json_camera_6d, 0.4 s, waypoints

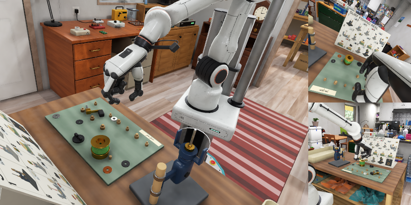R -105 0 724, -9 88 46, -80 21 -56, 22, tips 23 34 156, 24 92 156, 9 62 105, -14 57 94, -30 55 85. Base. Camera 520, 15 -83 -53
{"arm": {"position": [-0.105, 0.000, 0.724], "rotation": [0.594, 0.420, -0.686, -0.799, 0.212, -0.562], "gripper": 0.022, "thumb": [0.023, 0.034, 0.156], "index": [0.024, 0.092, 0.156], "middle": [0.009, 0.062, 0.105], "ring": [-0.014, 0.057, 0.094], "little": [-0.030, 0.055, 0.085]}, "base": [0.000, 0.000, 0.000]}

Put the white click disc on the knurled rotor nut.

{"arm": {"position": [-0.151, 0.008, 0.783], "rotation": [0.634, 0.407, -0.657, -0.768, 0.236, -0.595], "gripper": 0.018, "thumb": [0.024, 0.036, 0.155], "index": [0.024, 0.092, 0.157], "middle": [0.008, 0.062, 0.105], "ring": [-0.014, 0.058, 0.094], "little": [-0.029, 0.055, 0.085]}, "base": [0.000, 0.000, 0.000]}
